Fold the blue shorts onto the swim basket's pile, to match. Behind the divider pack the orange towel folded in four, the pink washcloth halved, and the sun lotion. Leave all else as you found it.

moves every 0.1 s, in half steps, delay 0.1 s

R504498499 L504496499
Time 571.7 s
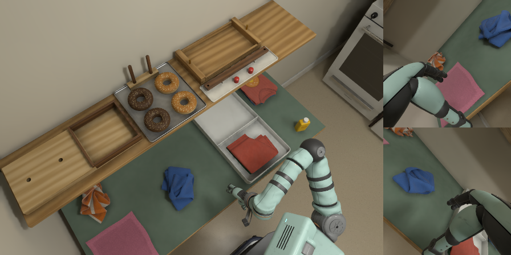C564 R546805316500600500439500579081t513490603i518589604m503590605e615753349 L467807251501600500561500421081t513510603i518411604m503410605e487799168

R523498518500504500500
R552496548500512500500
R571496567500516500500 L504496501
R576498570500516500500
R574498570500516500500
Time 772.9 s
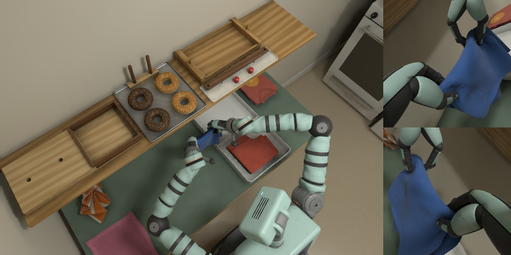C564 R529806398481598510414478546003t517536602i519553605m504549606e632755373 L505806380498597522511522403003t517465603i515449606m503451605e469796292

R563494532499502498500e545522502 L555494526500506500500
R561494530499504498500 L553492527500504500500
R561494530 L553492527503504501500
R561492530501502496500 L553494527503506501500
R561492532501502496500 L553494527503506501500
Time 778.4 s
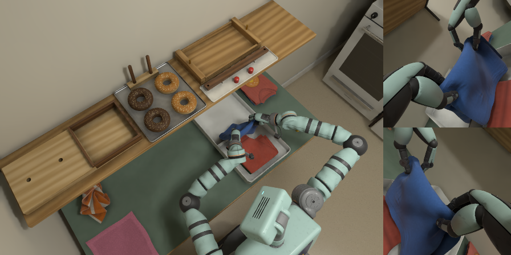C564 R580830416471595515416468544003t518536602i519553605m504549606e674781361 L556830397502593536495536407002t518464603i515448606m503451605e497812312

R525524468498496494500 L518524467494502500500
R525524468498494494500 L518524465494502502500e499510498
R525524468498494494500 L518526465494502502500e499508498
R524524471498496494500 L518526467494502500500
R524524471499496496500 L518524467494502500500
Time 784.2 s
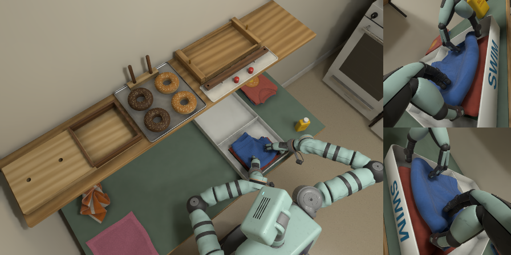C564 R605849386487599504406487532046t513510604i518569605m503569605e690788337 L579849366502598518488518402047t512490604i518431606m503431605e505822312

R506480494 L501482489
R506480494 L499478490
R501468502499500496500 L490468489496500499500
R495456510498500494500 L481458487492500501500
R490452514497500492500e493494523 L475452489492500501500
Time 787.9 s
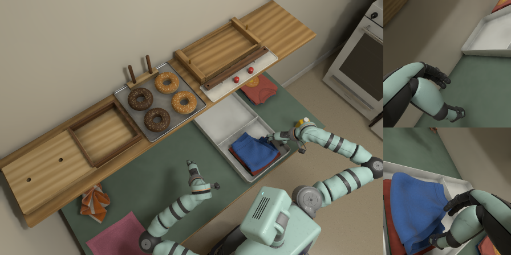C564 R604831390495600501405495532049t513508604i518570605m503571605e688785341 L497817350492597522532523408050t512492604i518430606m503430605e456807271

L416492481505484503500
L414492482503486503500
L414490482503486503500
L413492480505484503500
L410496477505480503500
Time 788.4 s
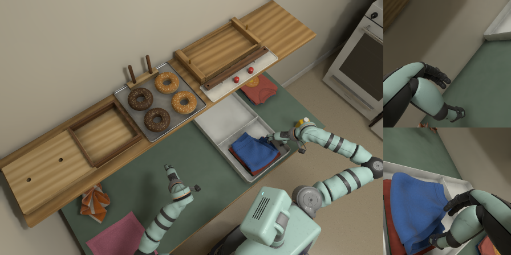C564 R604831390495600501405495532049t513508604i518570605m503571605e688785341 L472816345487596524545527415050t512492604i518430606m503430605e452809256

L409500473506480504500
L409500473506480504500
L409498473506480504500e497512459
L409498473506480504500
L410500475506480504500
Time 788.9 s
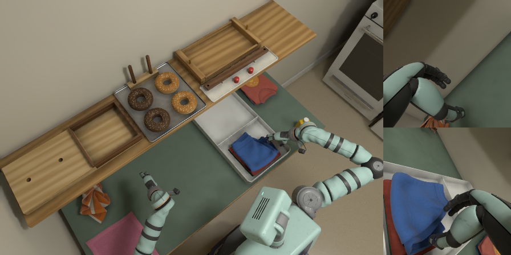C564 R604831390495600501405495532049t513508604i518570605m503571605e688786341 L447816337479594526559533426050t512492604i518430606m503430605e451811242

L409500473504480507500
L411500473504478507500
L412500475506478504500
L412502476506480504500
L415508478504482505500
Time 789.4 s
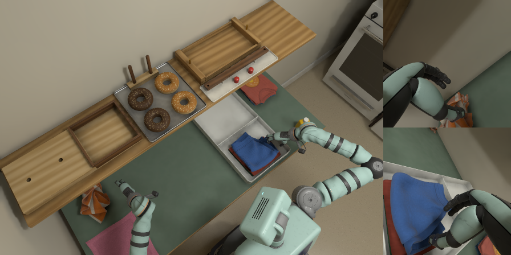C564 R604831390495600501405495532049t513508604i518570605m503571605e688786341 L421817330470592525571539441050t512492604i518430606m503430605e451811235

L419512478504482505500
L422514480504482505500
L422516480504482507500
L420514480504482507500
L420514480502482506500
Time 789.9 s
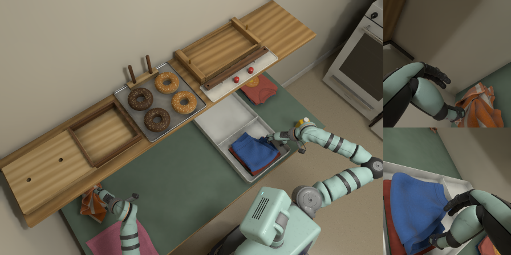C564 R604831390495600502405495532049t513508604i518570605m503571605e688786341 L398822324462590522578544455050t512492604i518430606m503430605e452814234

L422514480504480505500
L441510486504486505500
L473502494501494504500
hold
L504496499
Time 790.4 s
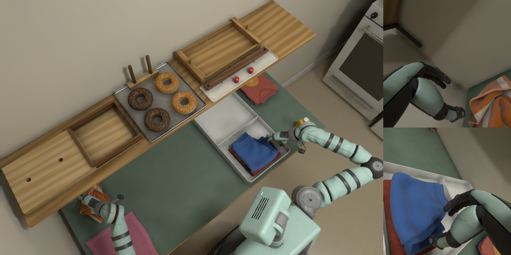C564 R604831390495600502405495532049t513508604i518570605m503571605e688786341 L385824321457588519580547463050t512492604i518430606m503430605e452815237

hold
hold
hold
L504496501
hold
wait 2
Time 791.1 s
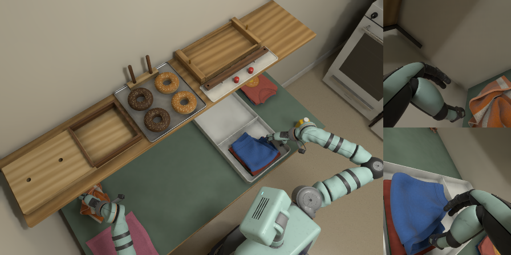C564 R604831390495600501405495532049t513508604i518570605m503571605e688786341 L385824321457588519580547463050t512492604i518430606m503430605e452815237

L508512479495504491500t501499500i500501500m500501500
L515528457491506480500t501498500i500502500m500502500
L517530448491508478500t501494500i500503500
L515532451489510478500t500498500i500502500m500502500
L510542461489508478500t500496500i500502500m500502500
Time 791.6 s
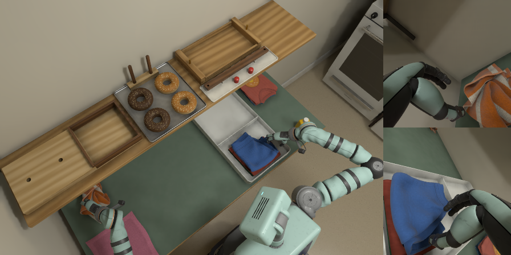C564 R604831390495600502405495532049t513508604i518570605m503571605e688786341 L389831313470594515584534456045t513489604i518432606m503431605e452813228

L507552470489506478500t500501500i500500499m500501500
L506558473487506479500t500495500i500503500m500502500
L504558475487506481500t500501500i500501500m500501500
L503548484491506486500
L500538494494504489500
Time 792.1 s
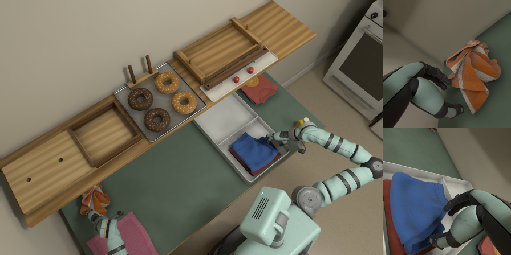C564 R604831390495600501405495532049t513508604i518570605m503571605e688786341 L391846305489599506585512449040t513486605i518434605m503433605e453815226

L499536498495502491500t500501500
L502536499496502493500
L500530500
L500526500
L498524501
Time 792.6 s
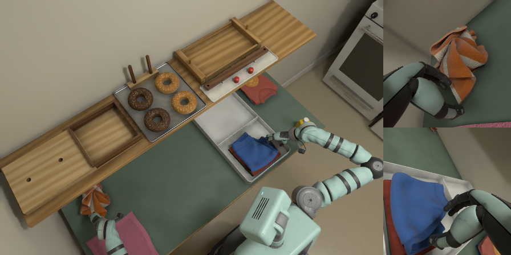C564 R604831390495600501405495532049t513508604i518570605m503571605e688786341 L391857305496600503584505446042t513488604i518434605m503433605e453820229

L498522501
L500512500
hold
hold
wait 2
L496498501
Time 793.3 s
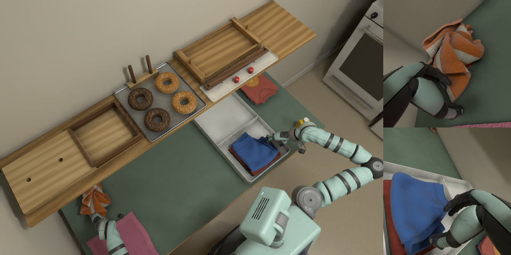C564 R604831390495600502405495532049t513508604i518570605m503571605e688786341 L390861305496600503584505447042t513488604i518434605m503433605e454821229

L491502505
L491504505498500501500
L491504505
L495504504
L498504501
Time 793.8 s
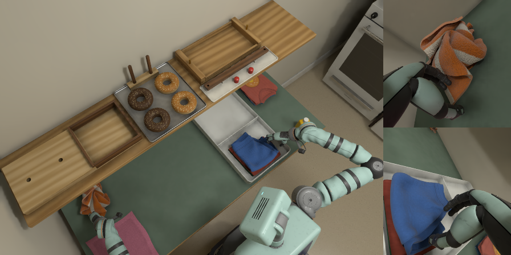C564 R604831390495600501405495532049t513508604i518570605m503571605e688786341 L388863307496600502584505446042t513488604i518434605m503433605e453822233

L499502498
Li500499500
hold
Lt500497500i500503500m500503500
Lt500495500i500505500m500505500
Lm500505500
Lt500495500i500505500m500505500
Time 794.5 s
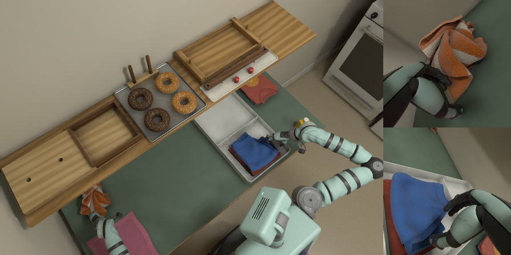C564 R604831390495600501405495532049t513508604i518570605m503571605e688786341 L387863307495600502584505446037t513485605i518436605m504436606e453823233

Lt500498500i500502500m500502500
Lt500492499i500506499m500504499
Lt500499500i500502500m500501500
Lt500493499i500506499m500504499
Lt500500501i500502500m500502500
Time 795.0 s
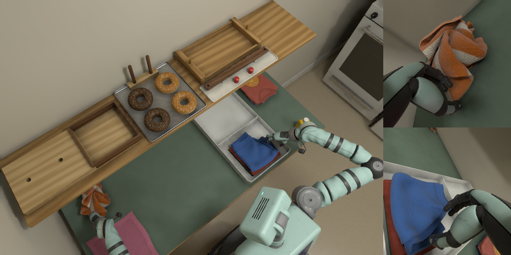C564 R604831390495600501405495532049t513508604i518570605m503571605e688786341 L387863307495600502584505446025t513478604i518441605m504439605e453823233

Lt500497500i500505500m500505500
Lt500497500i500504500m500505500
Li500505500
Lm500506500
Lt500495499i500505499m500503499
Lt501488496i500509497m500505498
Lt501482494i499513496m500507497
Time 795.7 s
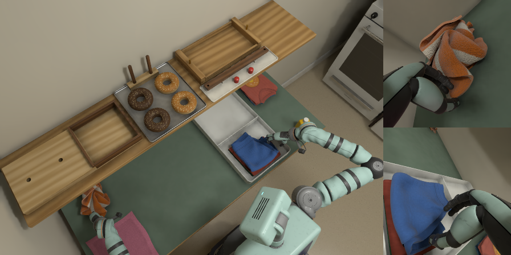C564 R604831390495600501405495532049t513508604i518570605m503571605e688786341 L387863307495600502584505446016t513473604i518446605m504444605e453823233

hold
hold
Li500508498m500503500
Lt501491497
Lt501490496i500509497
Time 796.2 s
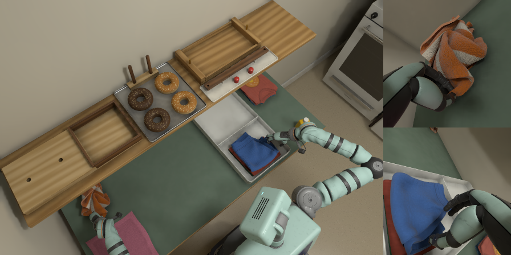C564 R604831390495600502405495532049t513508604i518570605m503571605e688786341 L387863307495600502584505447002t513465602i517451604m504450603e453823233

Lt501489496i500510497m500503499
Lm500503499
Lm500503499
Lt501488495i499511496m500503499
R499496498 L504494501
R494490502 L511474509503504501500m500503499
R489484504501498502500 L518450517504508505500e497478497
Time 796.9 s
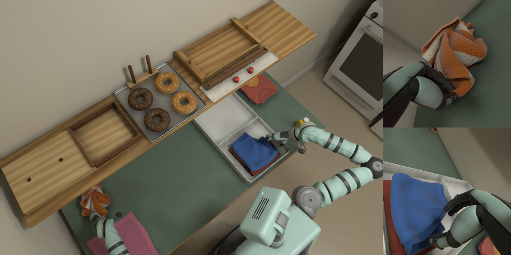C564 R603830390496600502405495532049t513508604i518570605m503571605e687785341 L388861308495600503584506446000t514465602i518452605m503453603e453822233

R487482504501498504500 L519438519504510507500
R487484504501500504500 L521436520506510506500
R487484504501500504500 L521438520506510504500
R485482505501500504500 L522438522506510504500
R482482504501500504500 L530446526506510506500
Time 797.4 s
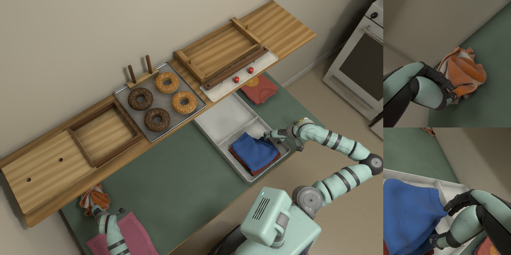C564 R599826392492600502405492531049t513508604i518570605m503571605e686784345 L393845314490599509578513438000t514465602i518452605m503453603e452816232

R480486502499500504500 L538456532507512508500
R480486502497498505500 L542458532509512508500
R480486502497498505500 L543458534508512506500
R482486502 L541460535508514506500
R482486502497500503500 L540460533509514508500
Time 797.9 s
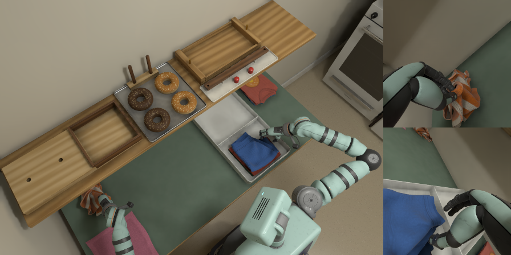C564 R593823393489599501405489531049t513508604i518570605m503571605e683783349 L403834323485598516570522432000t514464602i518452605m503453603e452814232

R479486501497498505500 L542460532509512508500
R479486501497498505500 L542458532508512506500
R480486502 L542458532509512508500
R480486502499498504500 L542460532509514508500t500488495
R478488499497498505500 L545466529508514506500
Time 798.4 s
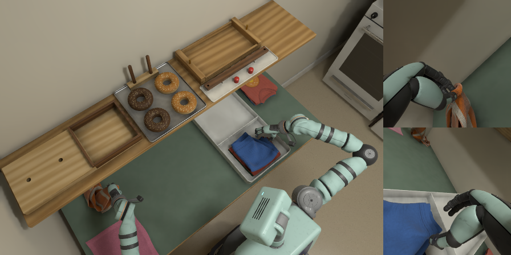C564 R587820394486599498405487530049t513508604i518570605m503571605e680781353 L414824333480595525559533426000t514464602i518452605m503453603e452813235

R480490496495498504500 L551472525508514504500
R479492494 L552472523509514503500i499511496
R480492496497500503500 L551472521509514503500t500488495
R480490496497498505500 L551472521508514504500
R480490496497498505500 L552472523508514504500
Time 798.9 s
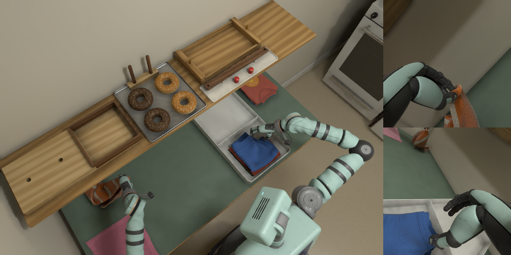C564 R580818393482598494405485528049t513508604i518570605m503571605e676779358 L428815342480591536546541422000t515464602i518452605m503453603e451813239

R477490495497498503500 L552474523508514504500i499512495m500503499
R477490495497498503500 L550474524510514505500
R479490494497498503500 L550472524510514505500
R482492496497500503500 L547474520508512504500
R489494497 L531482511505508503500t500487494
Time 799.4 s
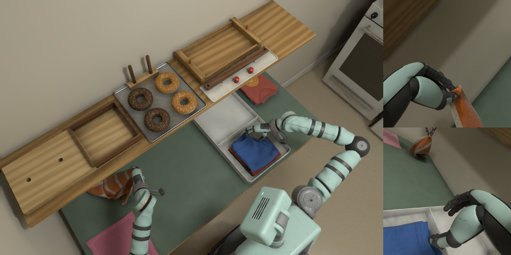C564 R574816392480597490405483528049t513508604i518570605m503571605e673778362 L442809349481587545534549420000t515464602i519452605m503454603e451814244

hold
hold
Lt500487495
hold
hold
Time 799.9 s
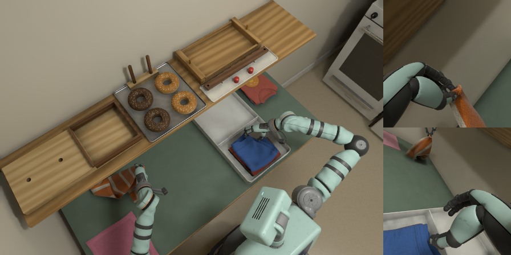C564 R574816392480597490405483528049t513508604i518570605m503571605e672778362 L443808350481586547533550420000t515464603i519452605m503454603e452814244

L499498498
Li498513495
hold
Lt500487494m501503499
hold
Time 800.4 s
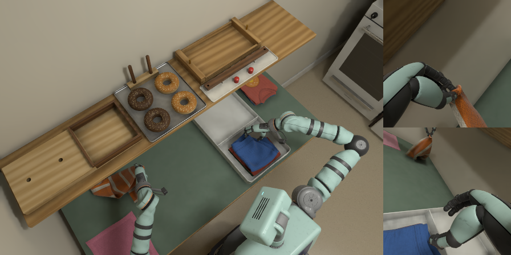C564 R574816392480597490405483528049t513508604i518570605m503571605e672778362 L443808350481586547533550420000t515464603i518452605m503454603e452814244

hold
hold
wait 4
R492496494496498501500 L525482492502504499500
R482494491 L547466489504510501500
R478494490496498501500 L555460488507512502500
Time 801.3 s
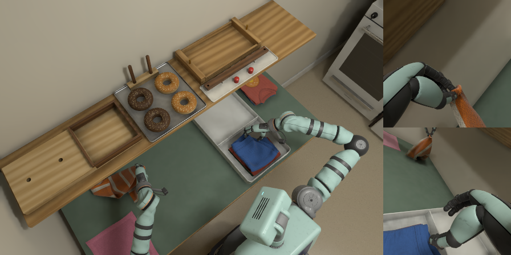C564 R572816392479597488405483527049t513508604i518570605m503571605e671777363 L447806349482586548531551420000t515464603i518452605m504454603e451813244

R477494489496498501500 L555462488507512502500
R480494490497498503500 L553460489507512502500
R480494490495498504500 L553460489507512502500
R480494490 L556462490507512502500
R478494490496500501500 L556462490507514502500
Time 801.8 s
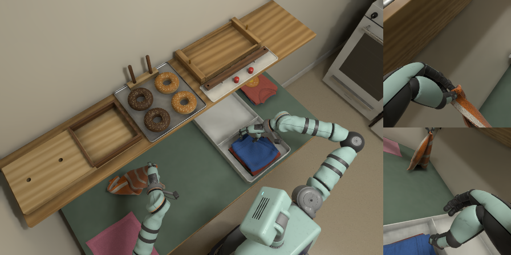C564 R566815389478596484405483526049t513508604i518570605m503571605e667776367 L462796347485582555521557421000t515464603i518452605m504454603e451809244

R478494490494498502500 L553462489507514502500
R480494490 L551460487506512500500
R482494489496498501500 L545452483506510500500
R481496487494498502500 L537442479506508500500
R483498487494498502500 L532438477504506501500
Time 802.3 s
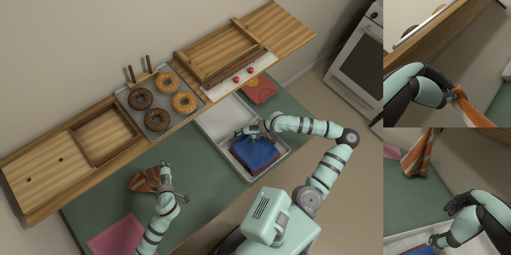C564 R560814387477595479405483526049t513508604i518570605m503571605e662775370 L475784345491578561512562422000t515464603i518451605m504454603e451803246

R483498487496498501500 L532438477504506499500
R481496487496500501500 L532440477504506499500
R481496487495500504500 L532440477504508501500
R481498487495498504500e482494510 L532438477504508501500
R483498487494498502500e480490509 L532438477504506501500
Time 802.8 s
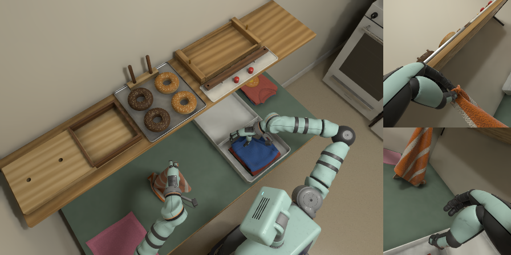C564 R555814383476594474405483525049t513508604i518570605m503571605e659774373 L484768339494576565507565424000t515464603i518451606m504454603e451793247

R483496487496498501500 L532440477504506499500
R483496487496498501500 L530440477504506499500
R483496487494498502500 L521438480504504501500
R482498485494498502500 L512438485
R482498485494500502500 L509438489
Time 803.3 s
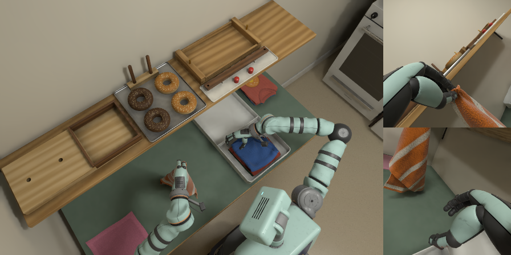C564 R550814380476592469405483524049t513508604i518570605m503571605e654773375 L492752334497574567504567426000t515464603i518451606m504454603e453782249

R482498485494500502500 L507440489504500501500e508476518
R483496487 L506440487e511474522
R483496487496498501500 L506440487504500499500
R484496484494498502500 L509438489
R484498484494500502500 L509440489504500501500
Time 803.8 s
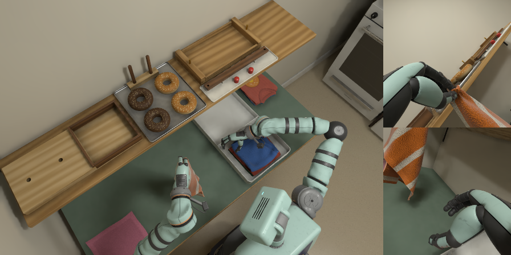C564 R545814376475590465404483524049t513508604i518570605m503571605e650772377 L493736331497573569504569427000t515464603i518451606m504454603e457773253

R482498485494500502500 L509440489
R485498486 L507444489
R491496490499500503500 L506464492503500501500
L503486495
L501496497502500499500
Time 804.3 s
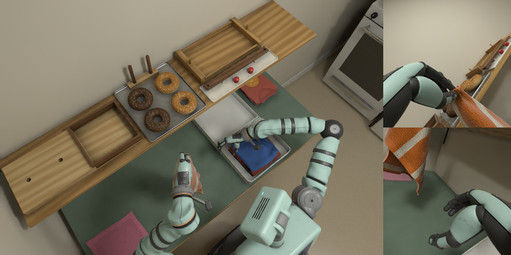C564 R541814373474588461405482525049t513508604i518570605m503571605e647772378 L495723330497571570503570429000t515464603i518451606m504454603e460766255

hold
hold
L501496496
hold
hold
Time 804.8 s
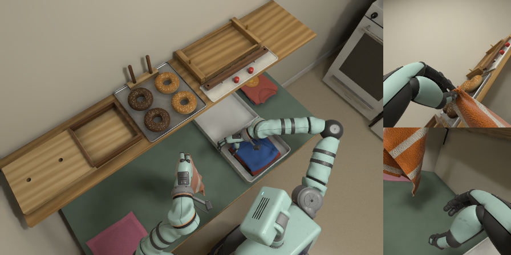C564 R541814373474588461405482525049t513508604i518570605m503571605e647772378 L495723330497571570503570429000t515464603i518451606m504454603e460766255

hold
hold
hold
hold
hold
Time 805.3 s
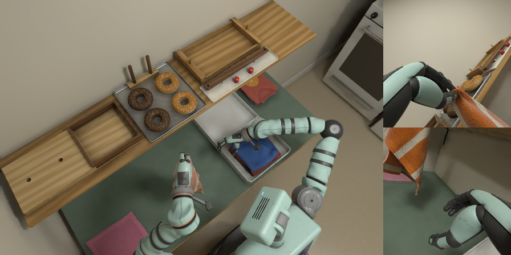C564 R541814373474588461405482525049t513508604i518570605m503571605e647772378 L495723330497571570503570429000t515464603i518451606m504454603e460766255

hold
hold
hold
hold
hold
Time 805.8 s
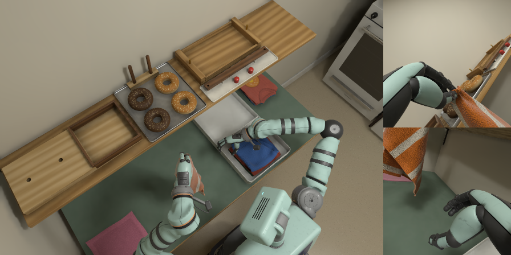C564 R541814373474588461405482525049t513508604i518570605m503571605e647772378 L495723330497571570503570429000t515464603i518451606m504454603e460766255

hold
hold
hold
hold
hold
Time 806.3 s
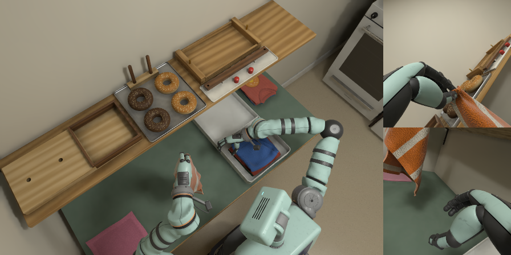C564 R541814373474588461405482525049t513508604i518570605m503571605e647772378 L495723330497571570503570429000t515464603i518451606m504454603e460766255

hold
hold
hold
hold
hold
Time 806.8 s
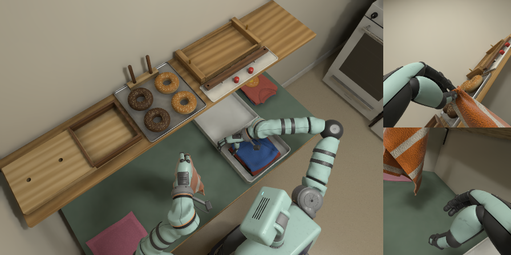C564 R541814373474588461405482525049t513508604i518570605m503571605e647772378 L495723330497571570503570429000t515464603i518451606m504454603e460766255

hold
hold
hold
hold
hold
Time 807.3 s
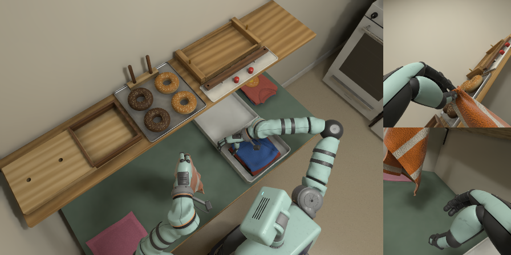C564 R541814373474588461405482525049t513508604i518570605m503571605e647772378 L495723330497571570503570429000t515464603i518451606m504454603e460766255

hold
hold
hold
hold
hold
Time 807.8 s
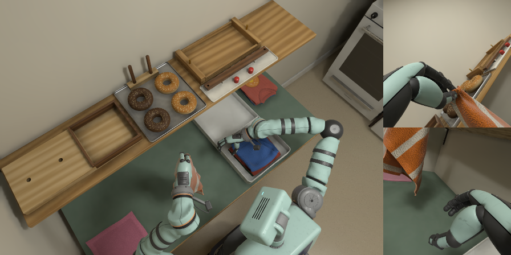C564 R541814373474588461405482525049t513508604i518570605m503571605e647772378 L495723330497571570503570429000t515464603i518451606m504454603e460766255

hold
hold
hold
hold
hold
